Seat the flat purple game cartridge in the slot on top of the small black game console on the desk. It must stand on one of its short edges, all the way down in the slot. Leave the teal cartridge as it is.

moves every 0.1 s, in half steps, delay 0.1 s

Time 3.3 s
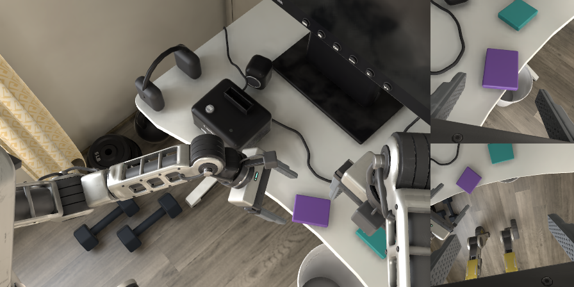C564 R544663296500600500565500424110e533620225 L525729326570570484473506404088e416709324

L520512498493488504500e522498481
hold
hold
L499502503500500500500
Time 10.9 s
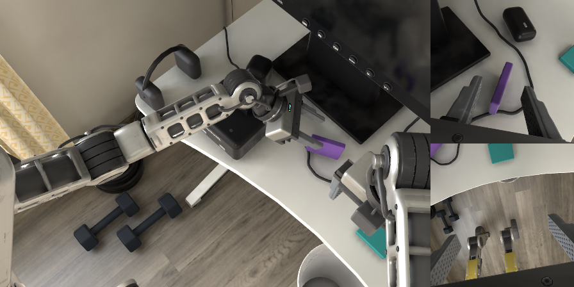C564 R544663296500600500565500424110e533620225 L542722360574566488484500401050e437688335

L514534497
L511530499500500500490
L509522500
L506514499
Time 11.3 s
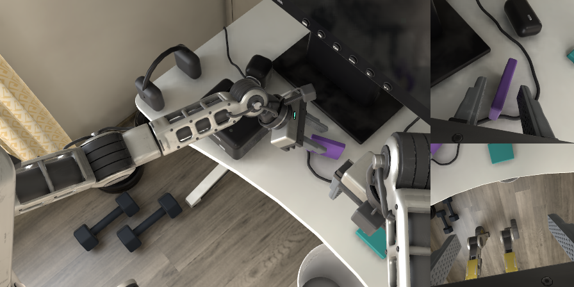C564 R544663296500600500565500424110e533620225 L545729359574566488484500401040e441685333

L504508498
hold
hold
L500500500500500500460
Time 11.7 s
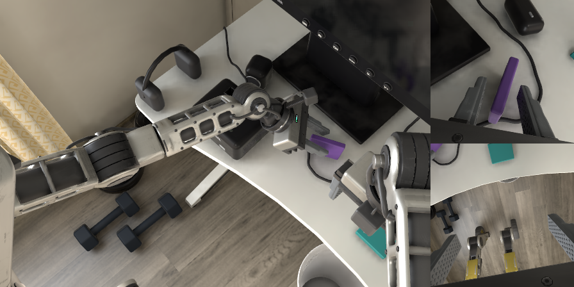C564 R544663296500600500565500424110e533620225 L546731359574566488484500401040e443684333

hold
hold
hold
hold
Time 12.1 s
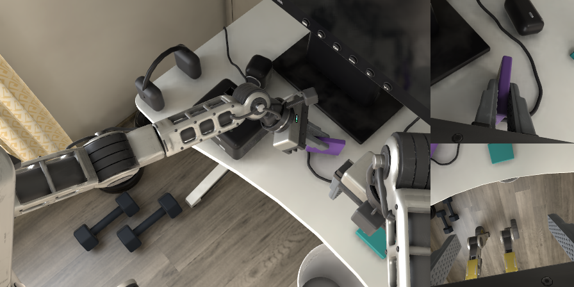C564 R544663296500600500565500424110e533620225 L546731359574566488484500401012e443684333

hold
L499494503498498501500
L499486503496496502500
L497478504487490505500
L496472505477484508500
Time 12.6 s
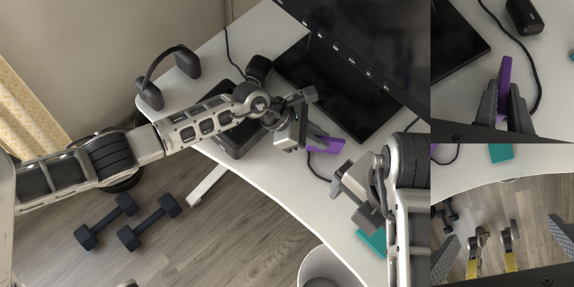C564 R544663296500600500565500424110e533620225 L546730359573567488485499401012e442684333

L491468512465474515500
L486468517457468521500
L479470520453464523500
L473472522452460524500
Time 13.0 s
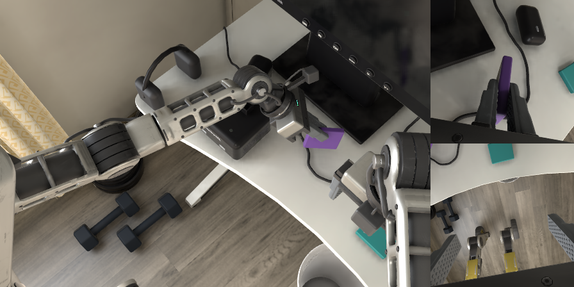C564 R544663296500600500565500424110e533620225 L544723362569571484504474404012e444679335

L467472527453460526500
L462470527455460527500
L458470527457458526500
L452472529458456527500
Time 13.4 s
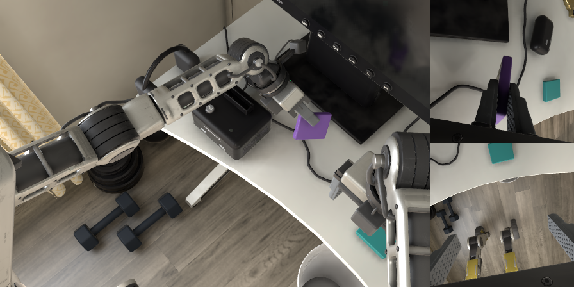C564 R544663296500600500565500424110e533620225 L537717367560576477538447424012e444672340

L447472529458454527500e486496517
L445472528460454526500
L444474526460454526500
L441476525460454526500
